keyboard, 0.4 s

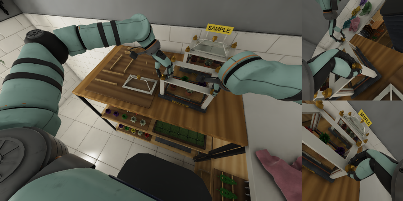R 233 345 262, 0 100 0, 55 0 84, 14, tips 7 27 103, 20 54 105, 4 54 104. L 37 345 365, 1 100 0, -91 0 41, 14, tips 19 -26 104, 19 -56 106, 4 -49 104. Base. Head 20 47. Camera 494, -5 83 55, 100 6 0

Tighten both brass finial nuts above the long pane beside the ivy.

R> a1 r1 e12 x14 thumb 3 1 0 L> s1 e12 x14 thumb -4 5 2 index 0 -1 1 middle 1 -3 1
